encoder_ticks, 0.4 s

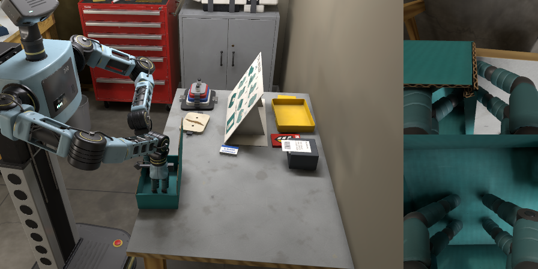R joints 79 15 -112 82 83 -64 -29, 452 -30 819, 0 0 -100, -17 99 0, 25, tips 18 -20 132, 19 21 132, -19 23 132, -19 -19 131. L joints 55 37 -91 114 42 -82 2, 394 100 826, 23 4 -97, -19 98 0, 3, tips 18 9 128, 19 -10 127, -19 -10 128, -19 9 128. Torso joints 746. Base. Camera 824 -1051 1826, -17 80 -58, 98 20 -1
2950,2214,776,2976,2987,1316,1719,25,18,-20,132,19,21,132,-19,23,132,-19,-19,131,2676,2471,1016,3341,2525,1116,2069,3,18,9,128,19,-10,127,-19,-10,128,-19,9,128,746,0,0,2048

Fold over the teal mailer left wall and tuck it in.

2975,2218,848,2977,3046,1299,1678,0,18,2,124,19,-7,120,-19,-7,119,-19,7,119,2673,2470,1014,3340,2521,1117,2071,0,18,-7,119,19,15,112,-19,15,112,-19,-19,109,746,0,0,2048
